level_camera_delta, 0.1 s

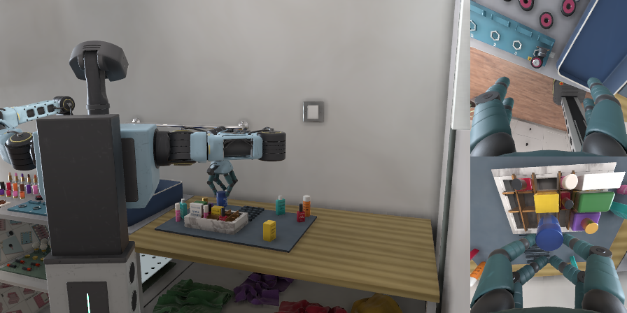R -53 462 1587, 8 98 16, -89 0 46, 33, tips 19 -23 131, 19 26 131, -19 9 126, -19 -9 126. L -684 345 1690, 0 100 0, 100 0 0, 112, tips 19 66 131, 19 -66 131, -19 -66 131, -19 66 131. Base. Camera 599, 0 20 98, 100 2 0

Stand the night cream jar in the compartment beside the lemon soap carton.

R500504500500500500485t500511497i500482494m500499500r500501500 L500500500500500500500 B500500500
